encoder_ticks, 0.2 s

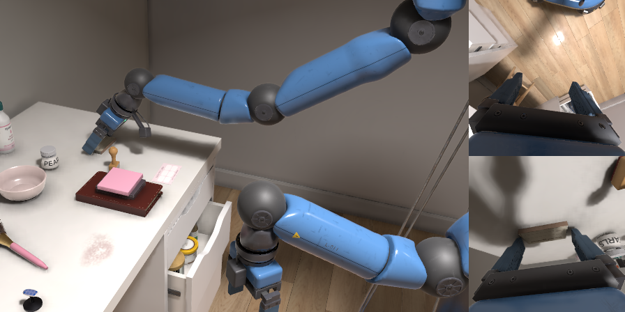R joints 43 46 50 -1 -62 2, 611 -721 20, 40 -40 -82, 70 71 0, 94. L joints -30 31 85 0 -115 30, 531 -45 17, 0 0 -100, 0 100 0, 94. Torso joints 532. Camera 889 472 700, -43 -74 -51, -88 47 6
2541,2571,2621,2037,1347,2066,94,1707,2397,3009,2048,739,2390,94,532

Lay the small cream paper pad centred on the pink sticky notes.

2541,2572,2616,2037,1351,2067,94,1707,2397,3010,2048,739,2390,94,532
